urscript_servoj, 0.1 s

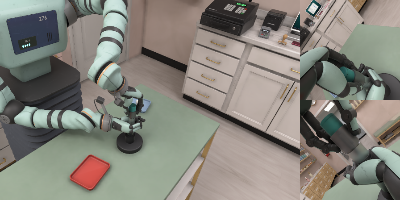R joints 21 -7 -22 82 -163 12 -111, 547 87 103, 35 94 0, 94 -35 -1, 0, tips 19 52 93, 17 35 59, 4 33 58. L joints 114 13 -115 63 139 -109 173, 534 38 161, 0 0 -100, -26 -96 0, 20, tips 13 -21 104, 20 -54 105, 5 -55 105. Torso joints 312. Base. Camera 887 -429 664, -42 68 -61, 80 59 10
servoj([0.3721, -0.1180, -0.3860, 1.4271, -2.8472, 0.2043, -1.9412]) # right
rq_move(255) # right
set_thumb([0.019, 0.052, 0.093]) # right
set_index([0.017, 0.035, 0.059]) # right
set_middle([0.004, 0.033, 0.058]) # right
servoj([1.9972, 0.2337, -2.0138, 1.1059, 2.4284, -1.8950, 3.0168]) # left
rq_move(192) # left
set_thumb([0.013, -0.021, 0.104]) # left
set_index([0.020, -0.054, 0.105]) # left
set_middle([0.005, -0.055, 0.105]) # left
set_torso([0.312])
set_base([0.000, 0.000, 0.0000])

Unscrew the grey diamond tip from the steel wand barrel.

servoj([0.3786, -0.1049, -0.3929, 1.4271, -2.8380, 0.2053, -1.9381]) # right
set_thumb([0.020, 0.061, 0.086]) # right
set_index([0.017, 0.035, 0.050]) # right
set_middle([0.004, 0.037, 0.054]) # right
servoj([1.9981, 0.2398, -2.0090, 1.1190, 2.4144, -1.8876, 3.0064]) # left
rq_move(237) # left
set_thumb([0.013, -0.026, 0.103]) # left
set_index([0.020, -0.052, 0.104]) # left
set_middle([0.004, -0.052, 0.104]) # left
set_base([0.000, 0.000, -0.0003])
